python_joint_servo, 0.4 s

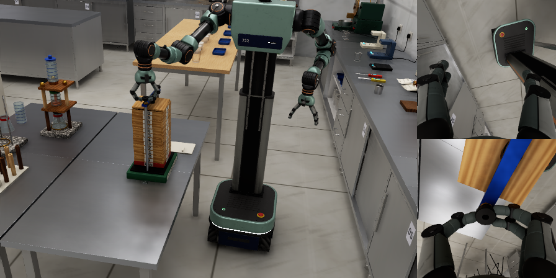R joints 53 24 55 15 -110 -135, 621 -449 413, 0 0 -100, -51 86 0, 21, tips 0 -22 130, 12 18 129, -12 15 130. L joints -59 23 137 12 -77 92, 125 281 207, 0 0 -100, -27 -96 0, 126, tips 0 75 145, 12 -74 147, -12 -74 147. Torso joints 891. Base. Camera 2212 133 1085, -88 -16 -45, -20 98 4
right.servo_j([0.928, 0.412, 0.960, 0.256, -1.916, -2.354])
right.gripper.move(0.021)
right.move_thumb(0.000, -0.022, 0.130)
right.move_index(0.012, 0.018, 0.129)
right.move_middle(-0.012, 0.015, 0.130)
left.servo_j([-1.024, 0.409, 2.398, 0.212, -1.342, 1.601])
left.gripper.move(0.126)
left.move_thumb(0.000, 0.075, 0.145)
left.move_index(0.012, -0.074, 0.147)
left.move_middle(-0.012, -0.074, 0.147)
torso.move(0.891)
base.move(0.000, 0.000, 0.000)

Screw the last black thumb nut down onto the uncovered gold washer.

right.servo_j([0.920, 0.410, 0.952, 0.256, -1.900, -2.355])
right.gripper.move(0.007)
right.move_thumb(0.000, -0.016, 0.127)
right.move_index(0.012, 0.010, 0.125)
right.move_middle(-0.012, 0.011, 0.128)
